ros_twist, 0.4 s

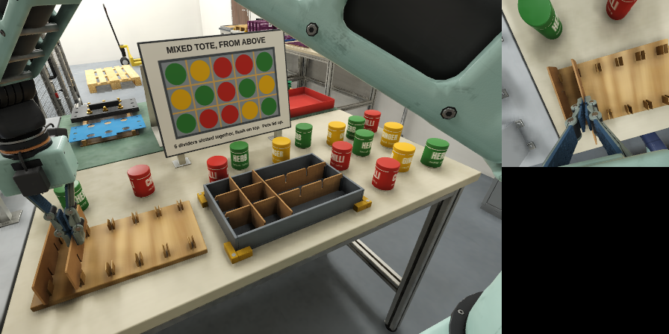R 506 416 70, 0 0 -100, 0 -100 0, 2. Base. Camera 36 242 436, 79 -31 -53, -38 -92 -4

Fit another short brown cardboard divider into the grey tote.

twist: {linear: {x: -0.003, y: -0.076, z: 0.154}, angular: {x: 0.00, y: 0.00, z: 0.00}}
gripper: {position: 0.000}
cmd_vel: {linear: {x: 0.000, y: 0.000}, angular: {z: 0.000}}
